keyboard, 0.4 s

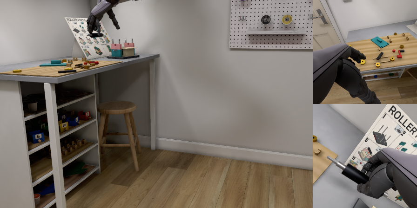R -391 36 2019, 17 98 -7, -91 19 38, 23, tips 14 28 124, 22 65 125, 5 65 125, -12 43 56, -28 40 51. L -230 -5 1403, 8 91 41, 99 -3 -13, 96, tips 15 12 123, 26 -105 124, 5 -106 125, -16 -106 122, -40 -102 103. Base. Camera 998, 0 24 97, 100 1 0

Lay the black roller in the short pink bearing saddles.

R> x15 B -71 -31 -9.7
